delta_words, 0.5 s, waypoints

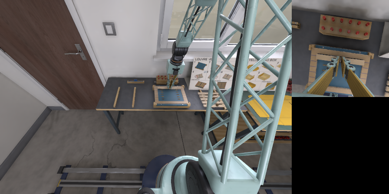R 220 623 652, 0 100 1, 100 0 -1, 10. Base. Head 0 50. Camera 707, 0 77 64, 100 0 0

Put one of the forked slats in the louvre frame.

R down 8 tipaway 0 close 10 B500499500 E503500
